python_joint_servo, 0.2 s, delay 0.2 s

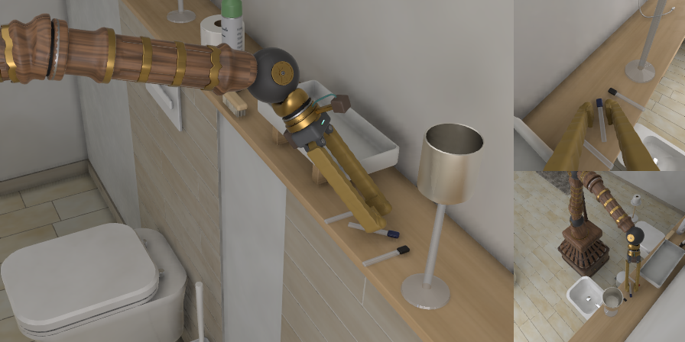R joints 10 15 91 -33 46 54, 915 -288 41, 44 -47 -77, -73 -68 0, 24. Camera 218 -1172 934, 37 72 -59, 89 -45 1
arm.servo_j([0.180, 0.257, 1.582, -0.569, 0.796, 0.944])
arm.gripper.move(0.024)

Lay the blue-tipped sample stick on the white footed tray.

arm.servo_j([0.184, 0.261, 1.595, -0.577, 0.779, 0.953])
